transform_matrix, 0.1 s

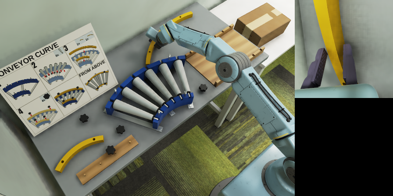R 873 -49 14, 51 -7 -86, -79 -43 -44, 30. Base. Camera 195 553 993, 40 -32 -86, -62 -78 0
matrix: 0.341 -0.789 0.511 0.873 -0.899 -0.432 -0.067 -0.049 0.273 -0.436 -0.857 0.014; gripper: 0.030
base: 0.000 0.000 0.000

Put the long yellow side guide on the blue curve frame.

matrix: 0.342 -0.788 0.513 0.875 -0.899 -0.433 -0.067 -0.047 0.275 -0.438 -0.856 0.015; gripper: 0.000
